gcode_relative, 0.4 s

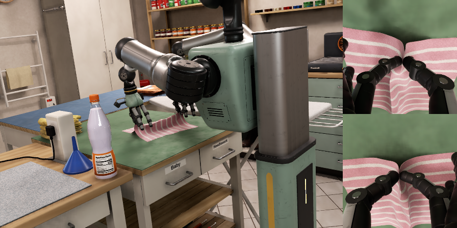R 577 -280 917, 1 9 -100, -97 23 1, 0, tips 0 -10 144, 23 78 145, 0 7 144, -23 78 145. L 634 -45 916, -4 -8 -100, 97 -25 -2, 0, tips 0 13 146, 23 -78 145, 0 -4 147, -23 -78 145. Base. Camera -626 1034 1347, 67 -70 -24, -73 -67 -10

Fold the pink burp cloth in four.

T1 G91 G1 X0.6 Y0.5 Z9.0
T2 G91 G1 X-0.2 Y0.3 Z8.4
